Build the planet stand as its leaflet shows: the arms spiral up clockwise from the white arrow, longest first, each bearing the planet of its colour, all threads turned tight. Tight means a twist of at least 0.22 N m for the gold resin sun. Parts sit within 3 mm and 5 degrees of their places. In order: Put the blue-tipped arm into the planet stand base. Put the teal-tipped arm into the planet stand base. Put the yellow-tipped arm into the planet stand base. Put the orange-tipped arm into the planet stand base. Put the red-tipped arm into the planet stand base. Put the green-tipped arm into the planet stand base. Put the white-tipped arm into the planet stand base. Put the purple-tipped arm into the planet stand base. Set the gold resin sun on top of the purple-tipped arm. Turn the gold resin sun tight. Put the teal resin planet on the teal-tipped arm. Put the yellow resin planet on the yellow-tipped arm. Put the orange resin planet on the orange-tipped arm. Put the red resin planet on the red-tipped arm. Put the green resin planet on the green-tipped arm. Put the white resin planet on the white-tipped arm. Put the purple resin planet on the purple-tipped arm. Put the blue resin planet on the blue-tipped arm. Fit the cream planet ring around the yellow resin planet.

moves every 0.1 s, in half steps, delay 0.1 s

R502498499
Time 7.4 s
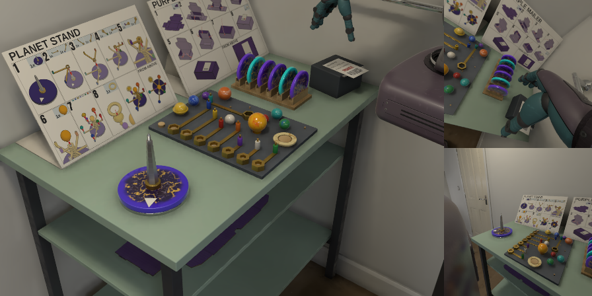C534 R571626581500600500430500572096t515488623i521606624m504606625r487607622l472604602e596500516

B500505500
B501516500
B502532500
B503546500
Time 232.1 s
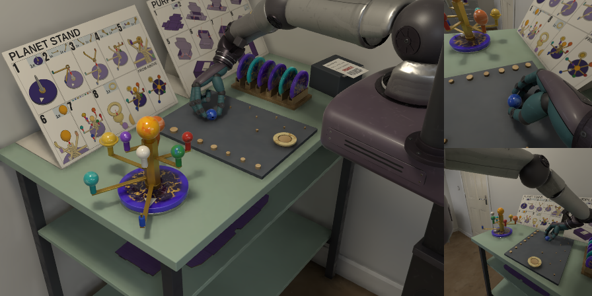C534 R491679566514585449404500473027t515525625i524566626m506566626r490540566l479539560e535593531

R502494499t500505499i500497499m500498499r500500497l500500498
R502488499505500502500r500501498l500501498
R503484496513500505500
R503478492523500507500m500498500
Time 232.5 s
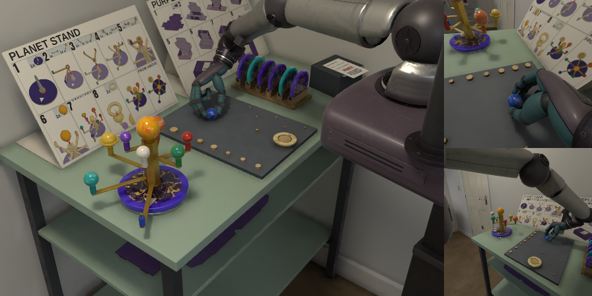C534 R492679566514585450404500473026t515526624i524566625m506566625r490540563l479540557e535592531

R504476489531502509500
R505476487538502510500
R506480486546502511500
R506484484548502512500
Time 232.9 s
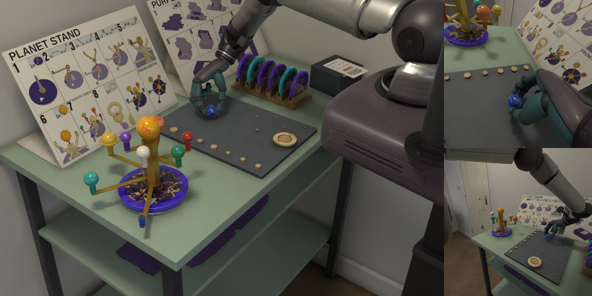C534 R491676566509593465403499474026t515525624i524566625m506566625r490541563l479540557e528578526

R506486481550502511500
R506490481550504511500
R506492481550504511500t502504500i499497500r500500499
R507494483550504511500
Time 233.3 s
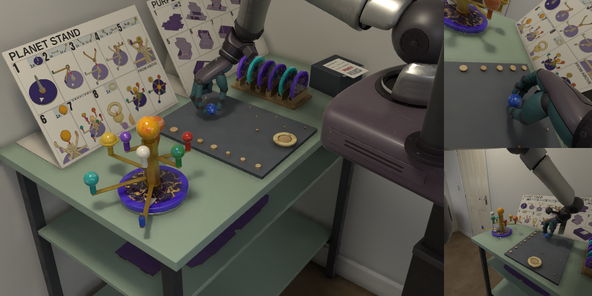C534 R492674564502600491403500476026t515525624i524566625m506566625r490541563l479540557e522563518

R507496483550502511500
R507500483550502511500
R507502483550502511500
R507506483549504509500
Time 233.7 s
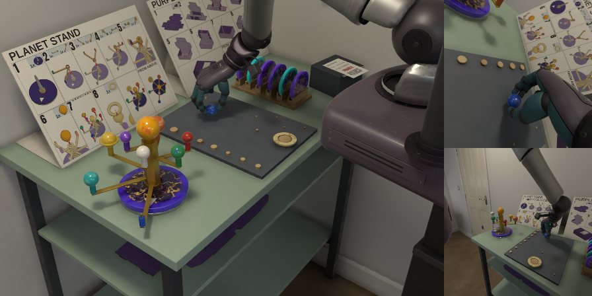C534 R492674563495598518403499477026t516525625i524566626m506566625r490541562l479540557e520553511

R507506483549504509500
R507508483551504509500
R506510486551502509500
R506512486551502509500t499504499
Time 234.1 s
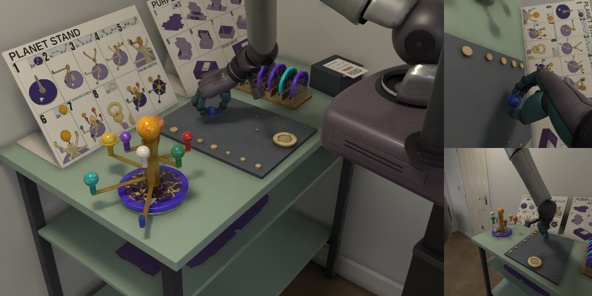C534 R492675561491590544402500479026t516525625i524566626m506566625r490541562l479540557e517551505

R508512489549502509500
R506510490546504509500
R507508492541504507500
R505506493534504506500
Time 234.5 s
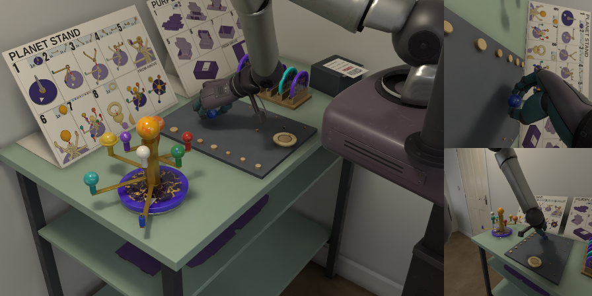C534 R493676560487575565402500481026t515525625i524566626m506566625r490541562l479540557e510557497

R505506496527502505500
R504510498
R504516498
R502518499504500503500
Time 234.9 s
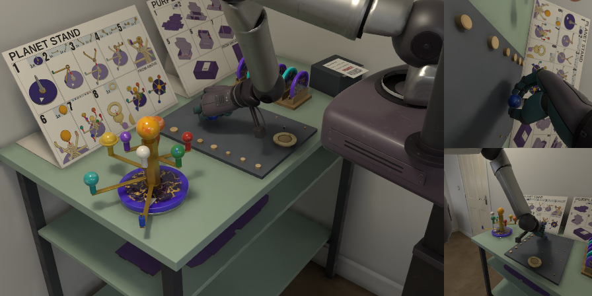C534 R493677560487565575402501482026t515525625i524566626m506566625r490541562l479540557e506564491

R502518499
hold
hold
hold
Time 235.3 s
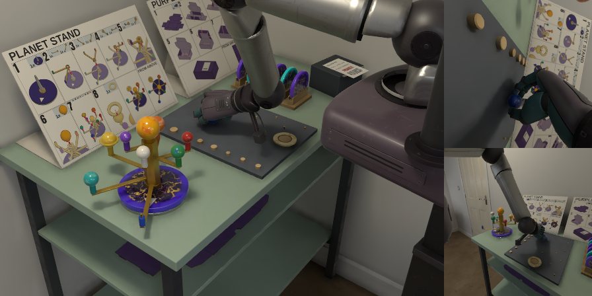C534 R493680559486564575402500482026t515525625i524566626m506566625r490541562l479540557e505567491

Rt501503499
R503498501t501501500i500499500m500499500
Rt500499500i500501500m500501500
R504496498499500498500t500497500i500504500m500504500
R505486488t500495500i500506500m500506500
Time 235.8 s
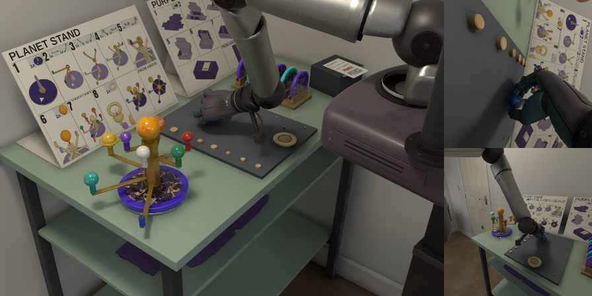C534 R493680559486564575402500482027t515524625i524566626m506566625r490541562l479540557e505567491

R507476477500500500500t500492500i500511500m500509500r500500502l500500501
R508466465t500496500i500507500l500500502e494470470
R509464460m500504500r500500502e494468465
R507472470r500500502
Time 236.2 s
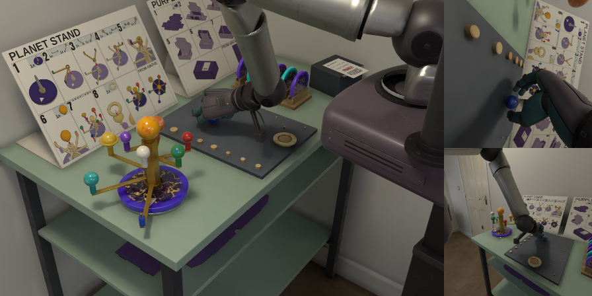C534 R493677557486564575402501482043t515517625i524575626m506574625r490541564l478540557e505564489

Rl500499501
hold
hold
hold
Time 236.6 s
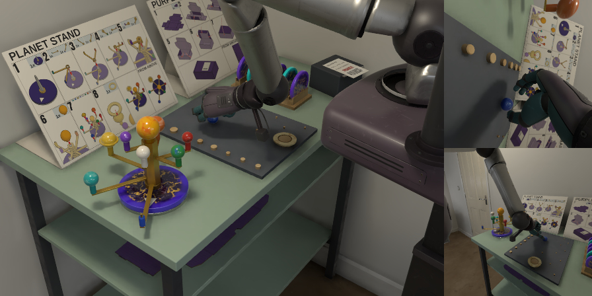C534 R494674553486564575402500482043t515518625i524576626m506576625r490540565l478539559e504562485

R502494499493504499500
R501490502483510497500
R497488508467518496500
R497488517454526496500
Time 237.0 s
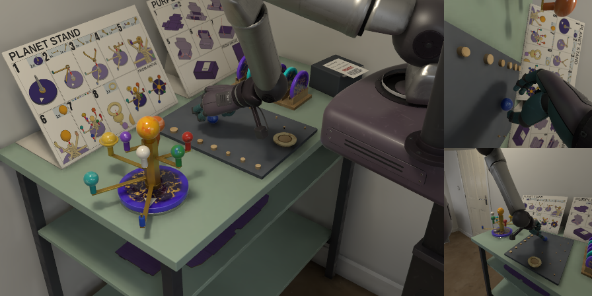C534 R494673553489568573401500485043t515518625i524576626m506576625r490540566l478539559e505560486

R494486525441532498500
R496486529433536499500
R496486533428538502500
R499486534428538504500
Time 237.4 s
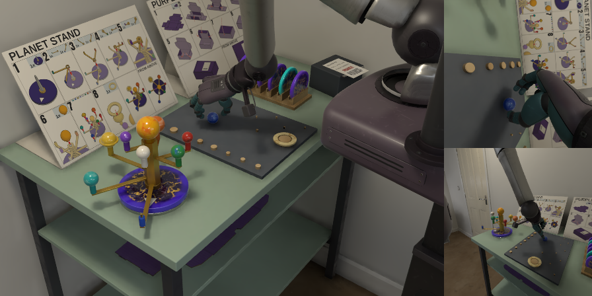C534 R493673555500588548400500502043t515518625i524576626m506576625r490540566l478539559e513547496

R500486536435536507500
R501486533443532510500e621480617
R501488529452528510500e601496593
R502492523462522509500
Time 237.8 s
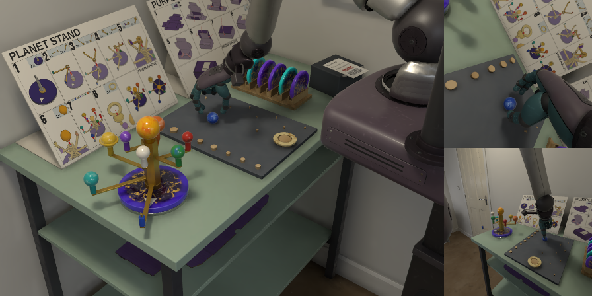C534 R493672559503599514402500521043t515518625i524576626m506576625r490540566l478539559e531539516

R503494514475514508500
R503498505487508504500
hold
hold
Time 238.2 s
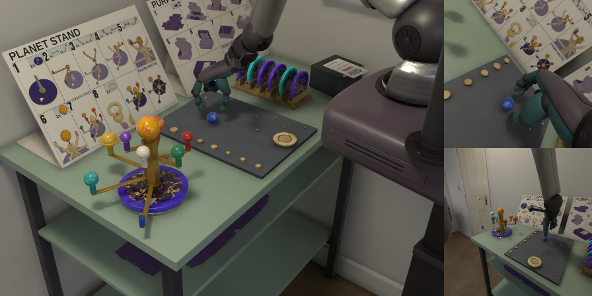C534 R493671561500600500404500529043t515518625i524576626m506576625r490540566l478539559e541540525

hold
hold
R504516500
R505534502
R505546502
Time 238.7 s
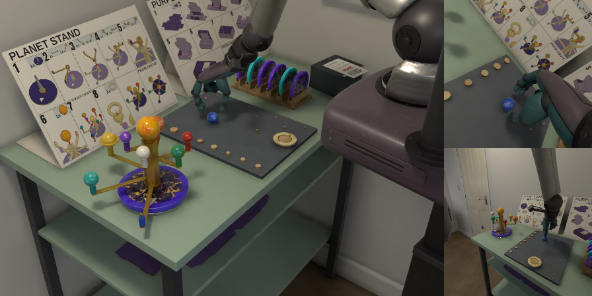C534 R493672561500600500404500529043t515518625i524576626m506576625r490540566l478539559e541540525

R504544500
R503530501
R504516498
hold
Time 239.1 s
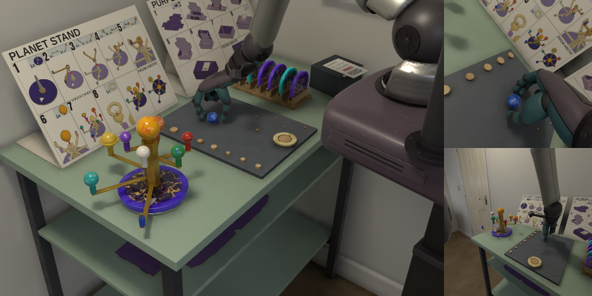C534 R493679561500600500404500529043t515518625i524576626m506576625r490540566l478539559e540546527

hold
hold
Rt500507500i500492500m500494500
Rt500502500i500497500m500499500l501500500
Rt501504499i500497499m500498499r500500499l501500499
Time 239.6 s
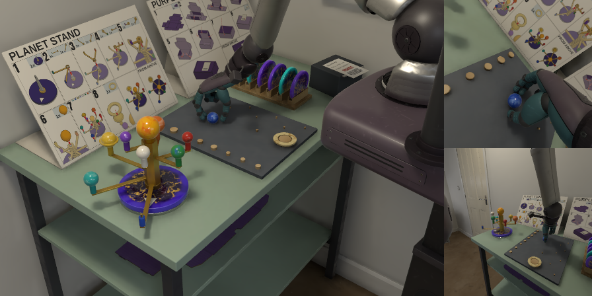C534 R493679561500600500404500529037t515521625i524572626m506573626r490540566l478539559e539547527

Rt500505500i500493500m500495500r500500501l501500500
Rt500504500i500494500m500495500
Rt500503500i500495500m500496500r500500501l500500501
Rt500499500m500495500
